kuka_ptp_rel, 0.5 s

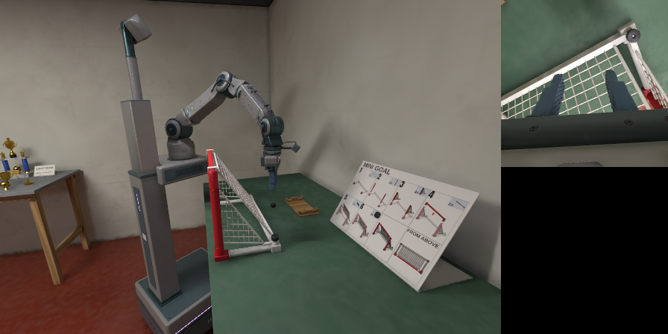R joints 69 54 -29 78 29 54 134, 97 -614 213, 0 -1 -100, -85 -52 0, 50. Torso joints 609. Base. Camera -549 -1131 492, 69 68 -24, 69 -72 -4

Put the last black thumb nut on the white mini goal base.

PTP_REL {A1 -10.26, A2 -7.70, A3 3.26, A4 14.81, A5 -2.90, A6 -8.49, A7 -8.75}
